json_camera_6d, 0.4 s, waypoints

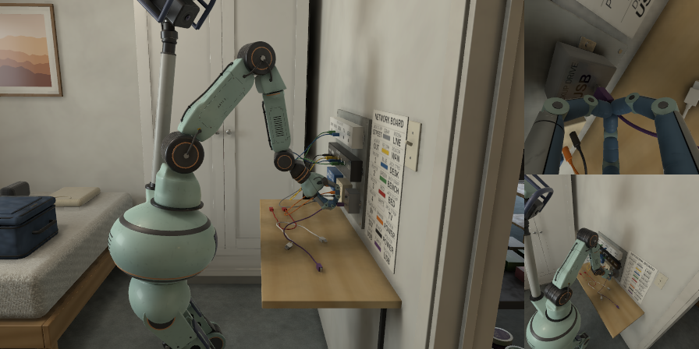R 263 108 1412, 74 64 20, -67 72 19, 0, tips 0 -7 131, 8 3 134, -8 3 134. Base. Camera 1344, 1 -97 -23
{"arm": {"position": [0.263, 0.108, 1.412], "rotation": [0.018, 0.272, -0.962, -0.672, 0.716, 0.190], "gripper": 0.000, "thumb": [0.000, -0.007, 0.131], "index": [0.008, 0.003, 0.134], "middle": [-0.008, 0.003, 0.134]}, "base": [0.000, 0.000, 0.000]}

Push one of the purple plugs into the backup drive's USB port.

{"arm": {"position": [0.276, 0.106, 1.412], "rotation": [0.017, 0.274, -0.962, -0.667, 0.719, 0.193], "gripper": 0.004, "thumb": [0.000, 0.004, 0.123], "index": [-0.011, -0.006, 0.117], "middle": [0.012, -0.007, 0.116]}, "base": [0.000, 0.000, 0.000]}
